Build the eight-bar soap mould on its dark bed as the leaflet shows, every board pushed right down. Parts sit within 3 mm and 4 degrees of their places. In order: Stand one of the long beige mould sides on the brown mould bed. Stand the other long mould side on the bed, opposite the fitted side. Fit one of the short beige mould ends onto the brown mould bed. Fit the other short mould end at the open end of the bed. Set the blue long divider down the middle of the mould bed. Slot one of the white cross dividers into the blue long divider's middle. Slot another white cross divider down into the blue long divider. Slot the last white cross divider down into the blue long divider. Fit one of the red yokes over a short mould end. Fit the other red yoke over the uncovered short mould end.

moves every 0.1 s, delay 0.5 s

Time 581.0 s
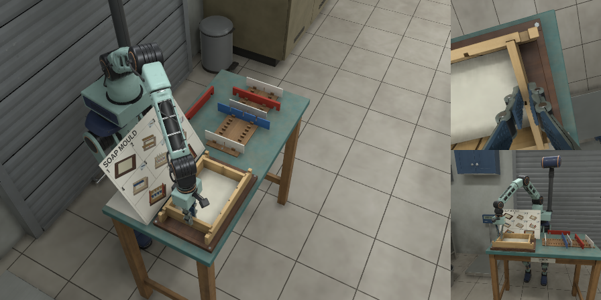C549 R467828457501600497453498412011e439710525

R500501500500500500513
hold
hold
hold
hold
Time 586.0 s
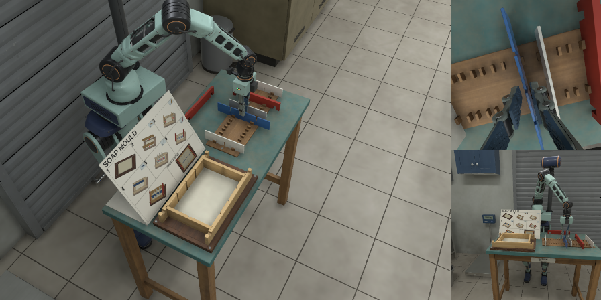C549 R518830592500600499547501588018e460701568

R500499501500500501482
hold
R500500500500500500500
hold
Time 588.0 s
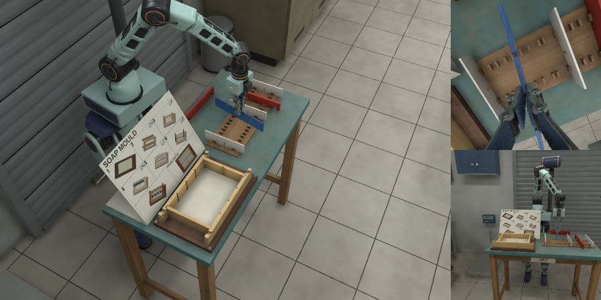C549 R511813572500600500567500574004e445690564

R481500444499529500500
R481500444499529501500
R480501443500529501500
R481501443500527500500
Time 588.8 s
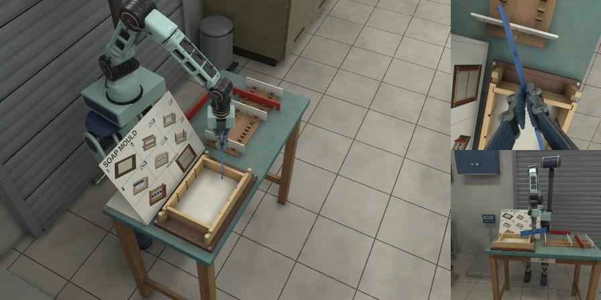C549 R493811523500600501600500495004e433687552

R490505470499506500500
R494506482499502500500
R497504493
R499501498
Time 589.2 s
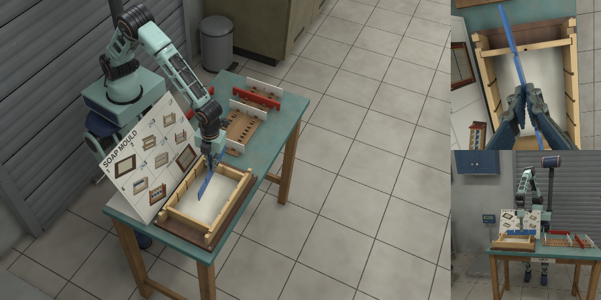C549 R484812498501600501592500460004e431690544

R500499500
hold
hold
R500503501
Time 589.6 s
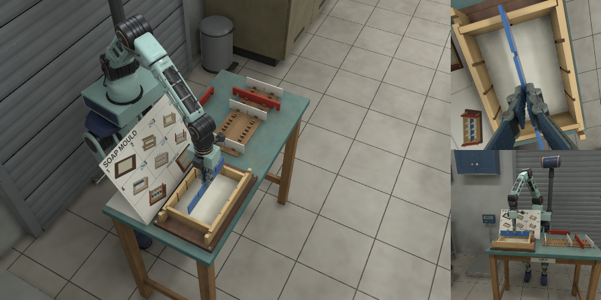C549 R480814486501600501588500452004e430695537

R500507502499500500500
R500507502
R500504501
R500504500
R500506500
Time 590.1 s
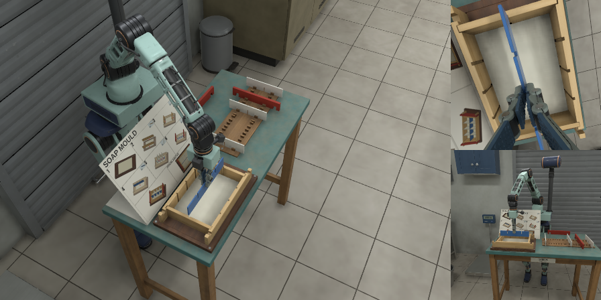C549 R480814486501600500588499453004e430695537

R500510500
R500514500
R500516500
R500517500
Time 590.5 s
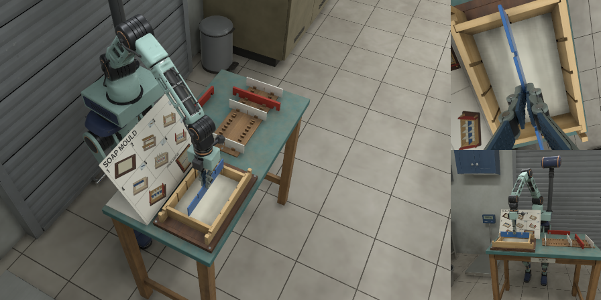C549 R480817486501600499588499453004e431695537

R500516501
R500514500
R500511500
R500508500
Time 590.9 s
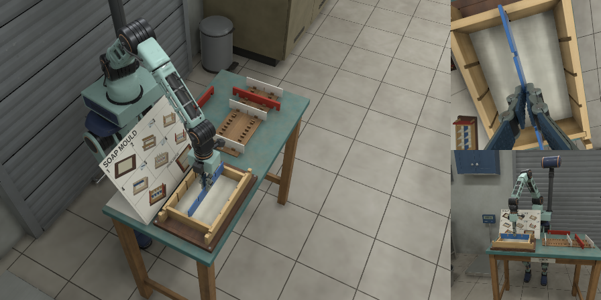C549 R480822486501600499588499453004e432697535

R500504500
hold
hold
R500502500
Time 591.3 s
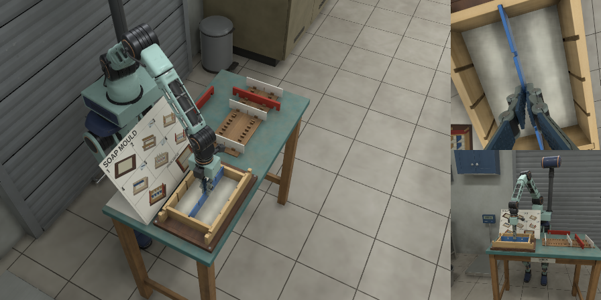C549 R480829486501600499588499453004e435700533

R500501500500500500511
hold
hold
hold
hold
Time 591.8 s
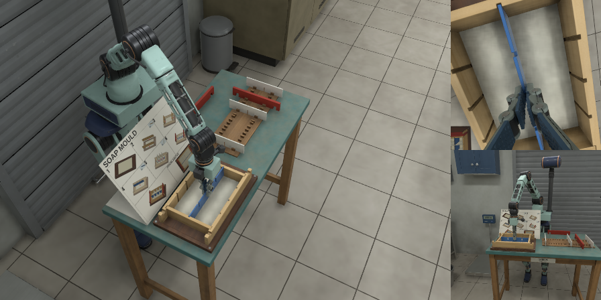C549 R480830486501600499588499453004e435701532

R500499500
hold
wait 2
R500489501
R501478505
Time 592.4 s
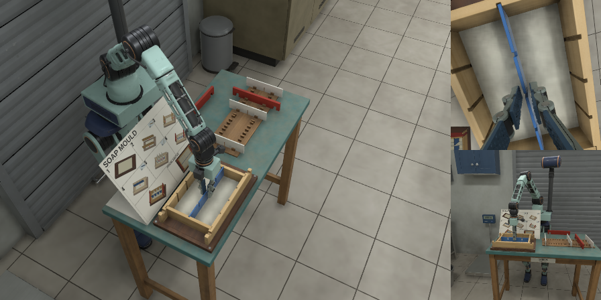C549 R480830486501600499588499453017e435701532

R508477521500499500500
R515482539500497500500
R520488553500492500500e502484525
R522492559500488501500e504487523
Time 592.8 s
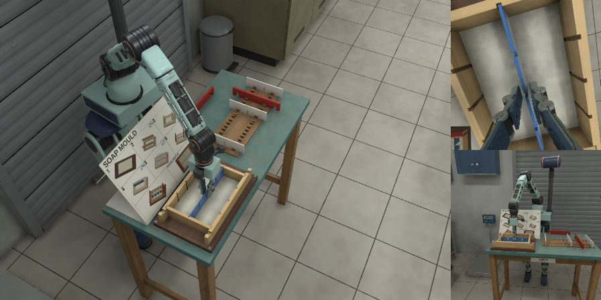C549 R480829486501600499588499453017e435701532

R523496560501485501500e507491522
R523499560501484500500
R522500559501482500500
R521499560501480500500
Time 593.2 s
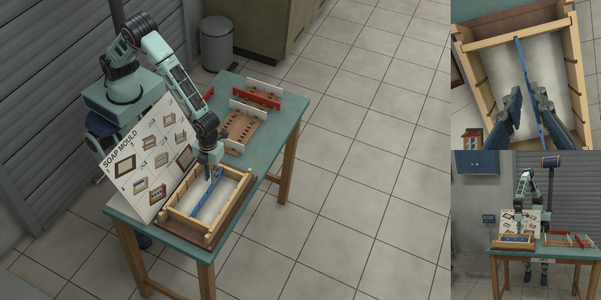C549 R485820498501600499590498456017e434694540

R522499560501479500500
R522500560500479500500
R522501560500478500500
R522500559501478500500e514505512
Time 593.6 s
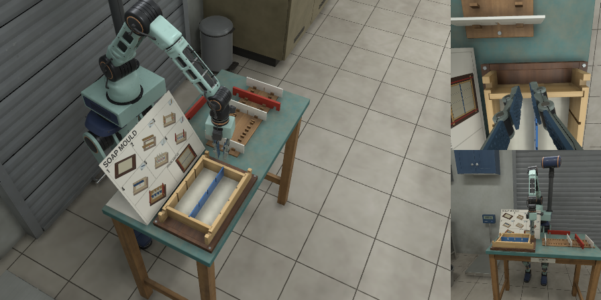C549 R495819525501600499598499478017e437690551

R522499559501477500500e516507511
R522500559501477500500
R522500561501477500500
R521500560501478500500
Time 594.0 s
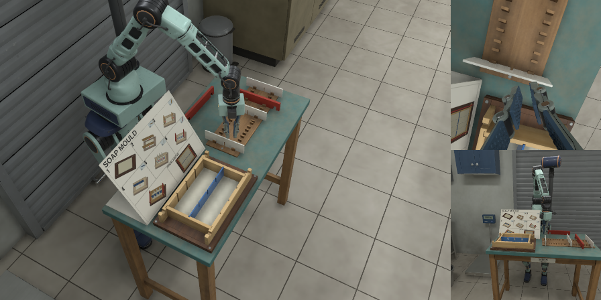C549 R505819551500600499599500510017e442689560

R522500559500479499500
R522501559500480499500
R521501559501481500500e523519519
R522501559501482500500e523522520
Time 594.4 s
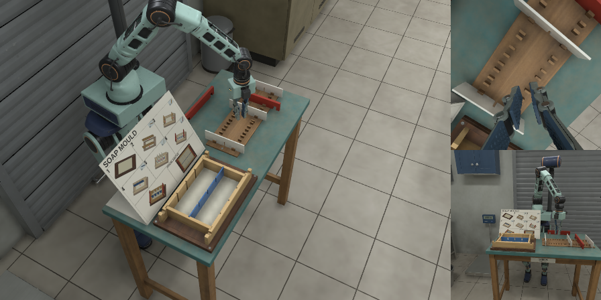C549 R515819577500600500590500544017e449692566

R522503559501483499500e523524525
R521505559500485499500e522526529
R519506553500489499500
R516508543501493499500
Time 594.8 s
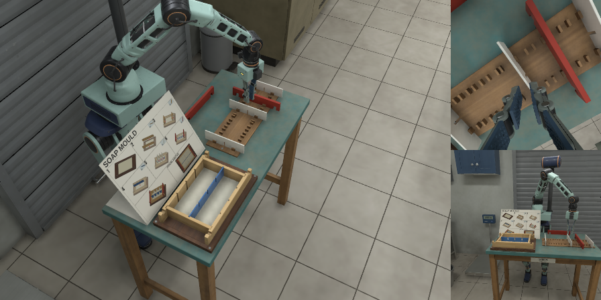C549 R525819604499600500571501571017e459697575

R511510528501496499500
R507510516
R503506507
R501502502
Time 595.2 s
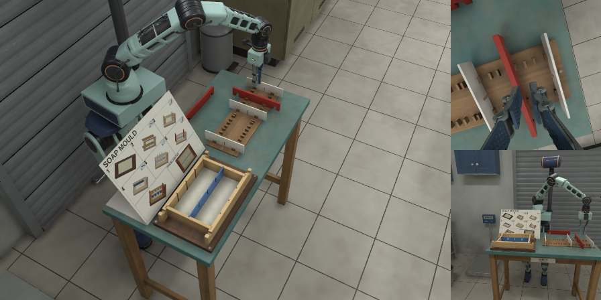C549 R535820630499600500551501586017e470709587

hold
hold
R500506501
R501511502499500500500
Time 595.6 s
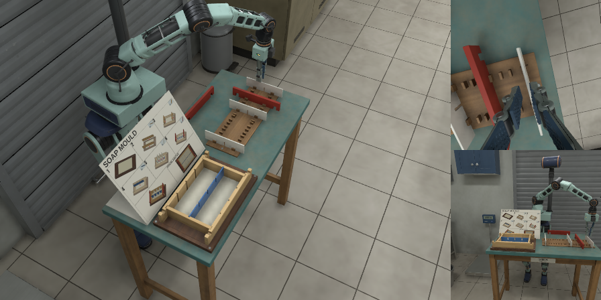C549 R540824641499600500547500588017e475718596

R501515501
R500515501
R499512499
R500509499
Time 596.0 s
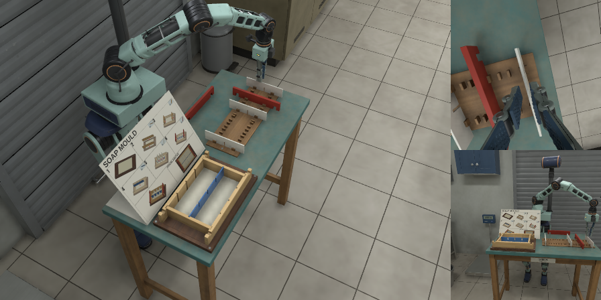C549 R540824641500600500547500588017e475718596

R500506500
R500503500
hold
R500500500500500500483
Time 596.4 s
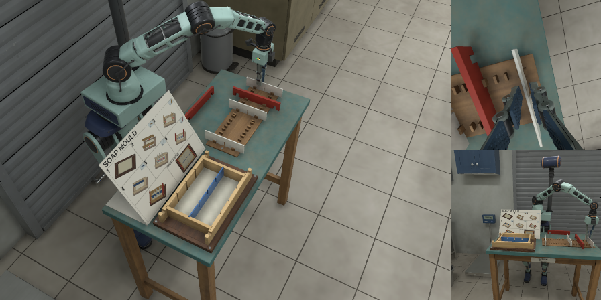C549 R540831642500600499547501588017e477721597

hold
hold
hold
hold
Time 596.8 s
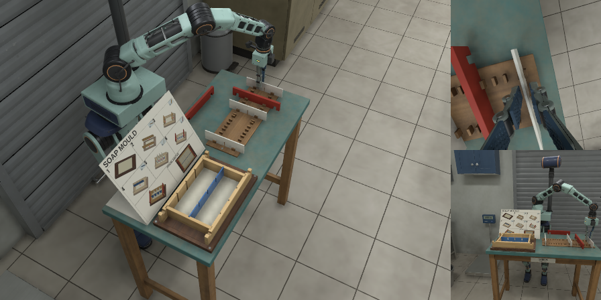C549 R540833642500600499547501588017e477722598

hold
hold
hold
R500489500
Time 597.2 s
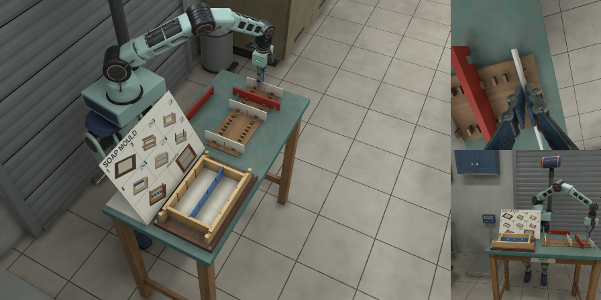C549 R540833642500600499547501588004e477722598

R499477497
R495467488
R491464477
R486468463e481469471
R481475452e478468465
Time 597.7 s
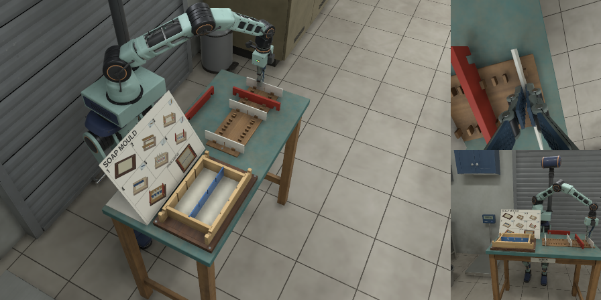C549 R540833642500600499547501588003e477722598

R478484447
R477490445
R477496444
R478499444
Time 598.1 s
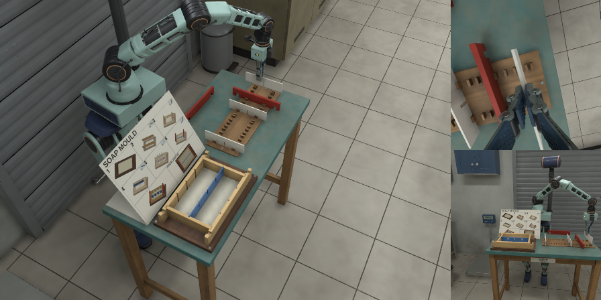C549 R538820637501600499547500588003e472713593

R478500445
R478499444500500500500
R478499443
R477500443e476491476
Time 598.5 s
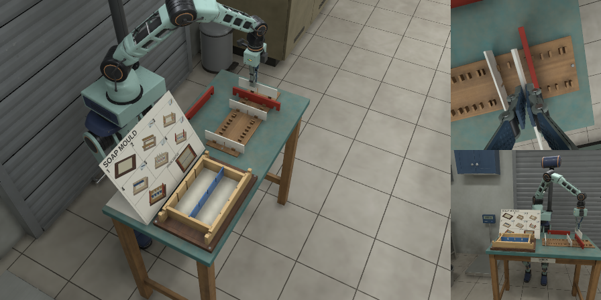C549 R528812614500600500547500588003e461699579

R478500444
R478500444
R477500444
R477500444
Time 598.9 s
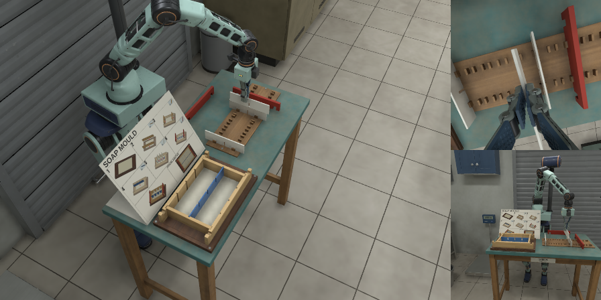C549 R518812589500600500547500588003e450692568

R478500444500500500500
R478499444
R477499443
R477500443e483503479
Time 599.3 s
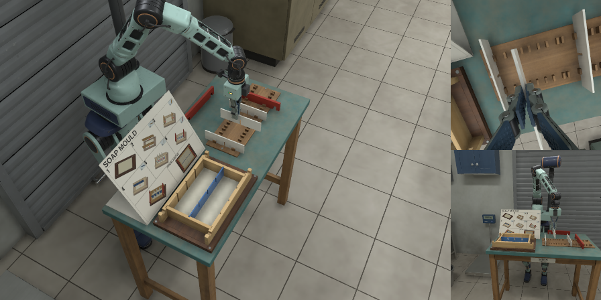C549 R507812564500600500547500588003e440688558

R478501445
R478501444
R477501444
R478502445
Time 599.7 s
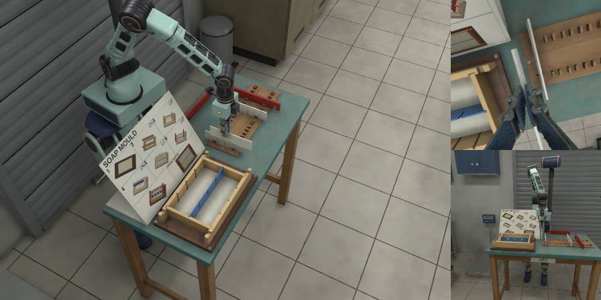C549 R497812540500600501547499588003e431687550

R480503450
R483503458
R488505472
R493506484
